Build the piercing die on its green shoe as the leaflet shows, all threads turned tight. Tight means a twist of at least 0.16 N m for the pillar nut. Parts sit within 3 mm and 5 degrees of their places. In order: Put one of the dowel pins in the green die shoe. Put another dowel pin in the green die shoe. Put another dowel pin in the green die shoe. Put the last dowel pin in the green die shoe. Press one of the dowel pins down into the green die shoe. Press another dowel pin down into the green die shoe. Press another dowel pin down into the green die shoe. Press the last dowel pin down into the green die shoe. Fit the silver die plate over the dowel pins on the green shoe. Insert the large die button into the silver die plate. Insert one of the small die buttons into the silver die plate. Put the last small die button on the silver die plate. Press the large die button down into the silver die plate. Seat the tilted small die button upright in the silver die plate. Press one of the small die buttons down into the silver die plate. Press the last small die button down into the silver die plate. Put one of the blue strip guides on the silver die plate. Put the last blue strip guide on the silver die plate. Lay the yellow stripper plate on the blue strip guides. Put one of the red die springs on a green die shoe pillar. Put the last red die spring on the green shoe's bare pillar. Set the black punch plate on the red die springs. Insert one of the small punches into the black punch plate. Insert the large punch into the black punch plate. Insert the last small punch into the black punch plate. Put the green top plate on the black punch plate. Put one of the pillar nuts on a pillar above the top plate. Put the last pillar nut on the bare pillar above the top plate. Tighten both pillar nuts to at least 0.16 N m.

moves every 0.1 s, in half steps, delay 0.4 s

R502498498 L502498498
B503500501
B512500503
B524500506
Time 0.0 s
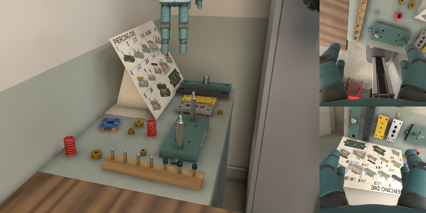C523 R523526529500600500496500400112t519434631i519566631m481566631r481434631e599462539 L503537420500600500504500600112t519566631i519434631m481434631r481566631e554493364

R496502499 L496504499 B535500509
B542500511
B547500512
B549500512
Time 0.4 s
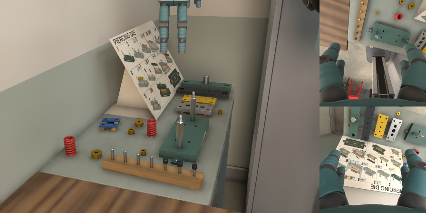C523 R522525529500600500496500400112t519434631i519566631m481566631r481434631e596462539 L502536420500600500504500600112t519566631i519434631m481434631r481566631e552493364

B547501511
B541501510
B533500508
B522500506
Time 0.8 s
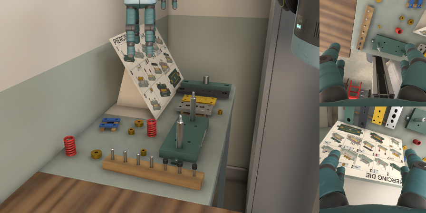C523 R498526525501600500500500400112t519434631i519566631m481566631r481434631e577462538 L483537416500600500500500600112t519566631i519434631m481434631r481566631e538494362

B510500503
hold
hold
hold
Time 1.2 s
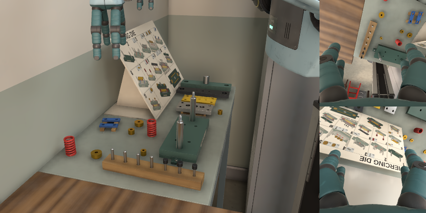C523 R480526522501600500502500400112t519434631i519566631m481566631r481434631e558462537 L467537412500600500497500600112t519566631i519434631m481434631r481566631e524493359

hold
hold
hold
hold
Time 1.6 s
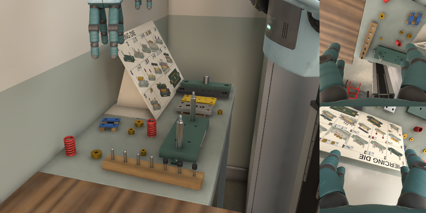C523 R481525522500600500503500400112t519434631i519566631m481566631r481434631e555462537 L468536412500600500497500600112t519566631i519434631m481434631r481566631e522493359

hold
hold
hold
hold
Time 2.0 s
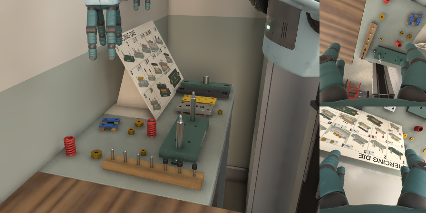C523 R479526522501600500503500400112t519434631i519566631m481566631r481434631e555462536 L466537412501600500497500600112t519566631i519434631m481434631r481566631e522493359

hold
R505498503
R513496516500498502500
R520494539498496502500
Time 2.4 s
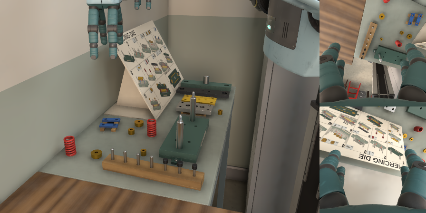C523 R480526522500600500503500400112t519434631i519566631m481566631r481434631e555462537 L467537412500600500497500600112t519566631i519434631m481434631r481566631e522493359

R532494564499492504500e537508533
R546498586497488505500e553514542
R560506598495484505500e567522552
R573520604490478504500e577538563
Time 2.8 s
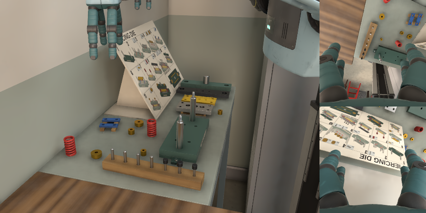C523 R480526522500600500503500400112t519434631i519566631m481566631r481434631e555462537 L467537412500600500497500600112t519566631i519434631m481434631r481566631e522493359

R582540596486468504500e582554572
R587562579482458503500e581574576
R585584551477444506500e575592575
R575604517473432506500e560612574
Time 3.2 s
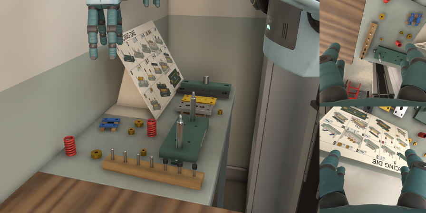C523 R487526537497600497510497401112t519434631i519566631m481566631r481434631e564464544 L467537412500600500497500600112t519566631i519434631m481434631r481566631e522493359

R560616472471416511500e541626566
R543620428470400515500e513638559
R525612387471384521500e485644549
R511596352474372526500e451638536
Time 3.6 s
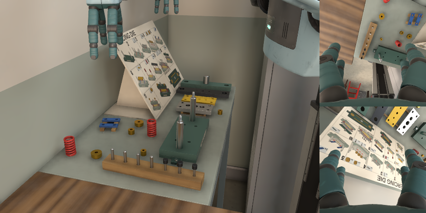C523 R501536550496599485534487407112t519434631i519566631m481566631r481434631e578475557 L467537412500600500497500600112t519566631i519434631m481434631r481566631e522493359

R504574329479362534500e427624524
R504552319486356539500e404602507
R508532321492352542500e390578493 Le500500502
R514516332499354545500e382552482
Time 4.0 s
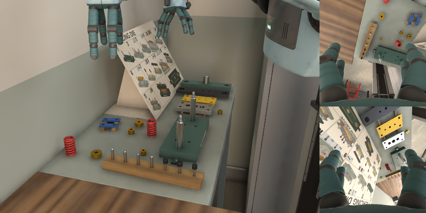C523 R508556538501594466580479444112t519434631i519566631m481566631r481434631e584497567 L467537412500600500497500600112t519566631i519434631m481434631r481566631e522494359

R521506351505358544500e380522472
R527502374513364543500e388496467
R531500402518374540500e399478463
R529500427522388535500e415464461 Le500498502
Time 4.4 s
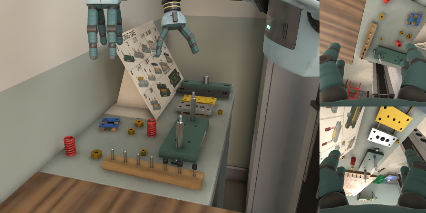C523 R508565509512593464597497524112t519434631i519566631m481566631r481434631e570515569 L467537412500600500497500600112t519566631i519434631m481434631r481566631e522493359

R526500447523402529500e430458464
R521500464522420523500e444458468
R517500479519436519500e459462470
R512500488514454514500e472472476
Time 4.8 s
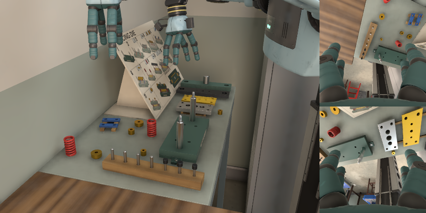C523 R512566489511598481551511585112t519434631i519566631m481566631r481434631e551517564 L467537412500600500497500600112t519566631i519434631m481434631r481566631e522493359

R507500495509470509500e483480484
R506498497
hold
hold
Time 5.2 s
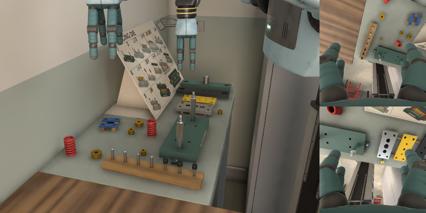C523 R515566484502600497506503600112t519434631i519566631m481566631r481434631e541510558 L467537412500600500497500600112t519566631i519434631m481434631r481566631e522493359

hold
hold
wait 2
R504498497
hold
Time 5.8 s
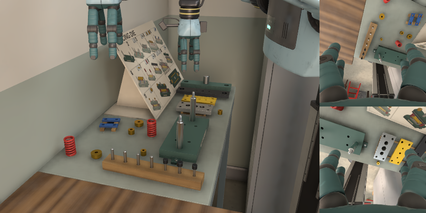C523 R516566483500600500497500600112t519434631i519566631m481566631r481434631e539508556 L467537412500600500497500600112t519566631i519434631m481434631r481566631e522493359

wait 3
R502500498 B500500499
R499500496500498500500 B500500496
R499500492 B500500493
R496498488500496500500 B500500491
R494498485500494500500 B500501489
R493498481500492500500 B500501486
R492500477500492500500 B500501484
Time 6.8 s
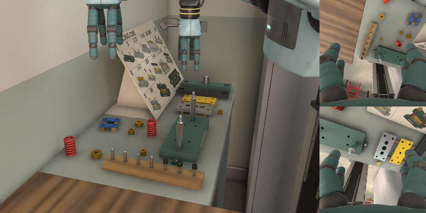C523 R516566483500600500497500600112t519434631i519566631m481566631r481434631e539508556 L467537412500600500498500600112t519566631i519434631m481434631r481566631e521493359

R490500475500492500500 B500500482
R490500475500490500500 B500500480
R488498474500490502500 B500501478
R487498472500488502500 B500501477
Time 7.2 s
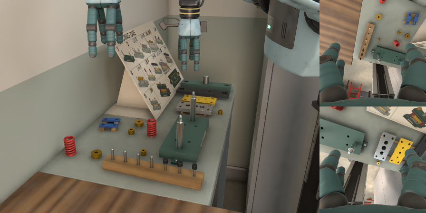C523 R516566484500600500497500600112t519434631i519566631m481566631r481434631e540507556 L466537416500600500501500600112t519566631i519434631m481434631r481566631e519493362

R487498466500488502500 B500501476
R487500466500488500500 B500501476
R485500466500488500500 B500501475
R485500466500488500500 B500501475
